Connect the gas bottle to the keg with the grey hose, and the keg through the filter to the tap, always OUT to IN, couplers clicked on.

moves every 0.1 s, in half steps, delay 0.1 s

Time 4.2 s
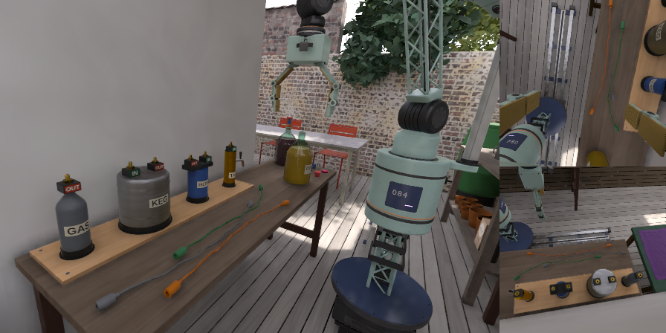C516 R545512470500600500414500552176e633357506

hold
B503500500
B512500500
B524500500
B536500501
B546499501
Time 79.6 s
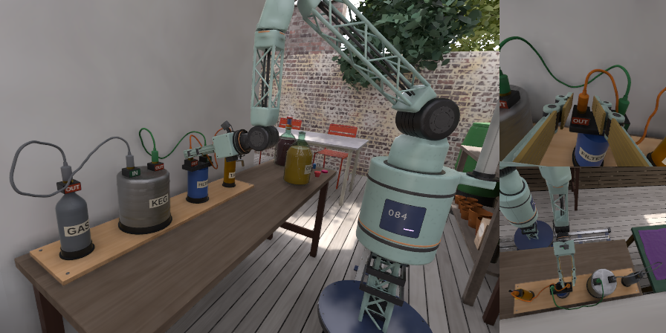C516 R447560502420534550553500585046e524414461

R589456444500502500500
R591448442
R579450451
R557462465
R538474477502500502500
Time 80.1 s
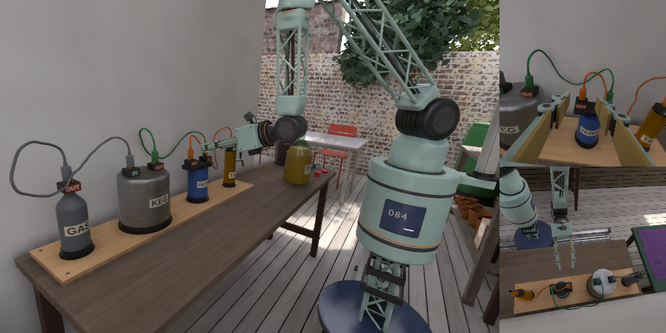C516 R469549489420534549552500585060e535402447

R516488490
hold
R500500498500502500500
hold
hold
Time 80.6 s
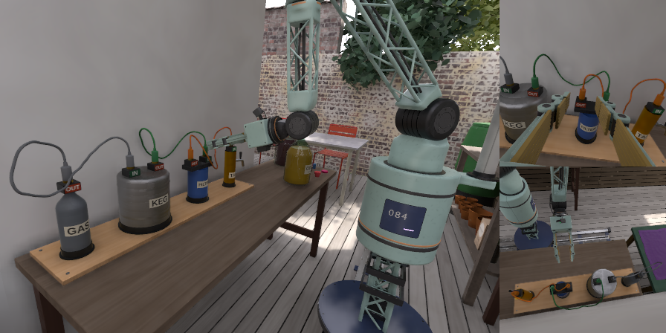C516 R474546486419533549552500585060e539400443

hold
hold
hold
hold
hold
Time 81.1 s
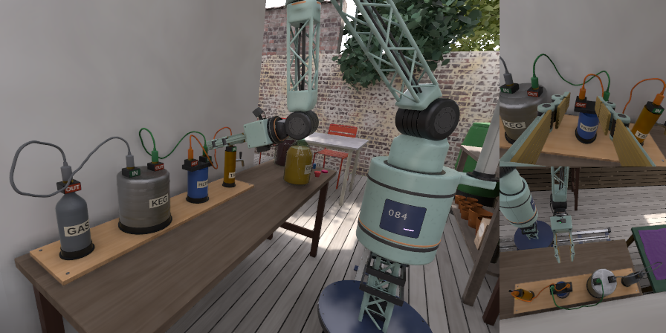C516 R474546486420533549553500585060e539400443

hold
hold
hold
hold
hold
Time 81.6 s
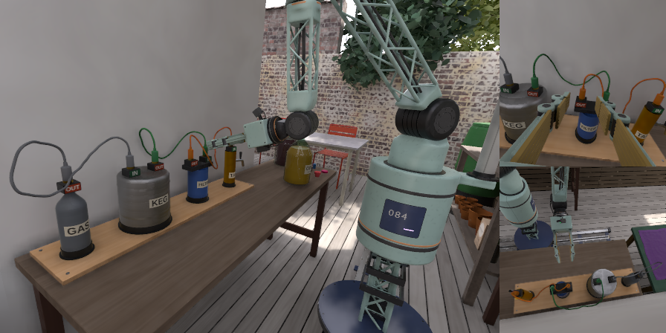C516 R474546485420533549553500585060e539400443

done
